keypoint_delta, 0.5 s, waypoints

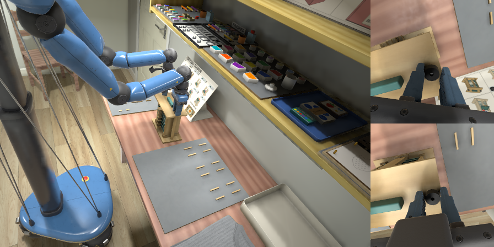R 79 735 967, 0 100 0, 39 0 -92, 28. L 7 735 1136, 0 100 0, 9 0 100, 28. Base. Camera 954, 11 64 76, 99 -17 0

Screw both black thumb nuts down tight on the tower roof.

R501500500470499463529499538 L499500500457500480544499520 B500500500
